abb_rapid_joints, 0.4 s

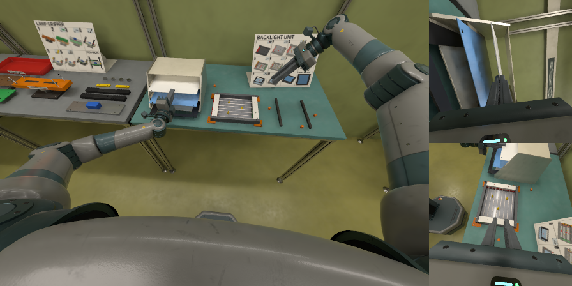R joints 85 29 -80 41 -64 84 -79, 802 -227 209, 0 59 -81, 100 0 0, 20. L joints 40 48 -70 101 -45 -52 16, 766 306 122, 100 0 0, 0 0 100, 2. Torso joints 778. Base. Head 6 57. Camera 126 7 639, 53 5 -84, 10 -100 0
T_ROB_R: MoveAbsJ [85.1,28.6,-79.7,41.0,-63.6,84.5,-79.5], vmax, fine, tool0;
T_ROB_R: g_MoveTo 19.7;
T_ROB_L: MoveAbsJ [40.3,48.4,-70.2,100.9,-44.9,-52.0,15.9], vmax, fine, tool0;
T_ROB_L: g_MoveTo 1.8;
Set_torso [777.8];
Set_base [0.0,0.0,0.0];
Set_head [5.7,57.2];

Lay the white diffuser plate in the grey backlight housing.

T_ROB_R: MoveAbsJ [85.2,28.8,-79.7,41.4,-63.6,84.5,-79.2], vmax, fine, tool0;
T_ROB_L: MoveAbsJ [37.1,52.6,-70.9,110.4,-45.8,-57.5,14.6], vmax, fine, tool0;
T_ROB_L: g_MoveTo 0.4;
Set_torso [776.8];
Set_head [5.5,57.1];
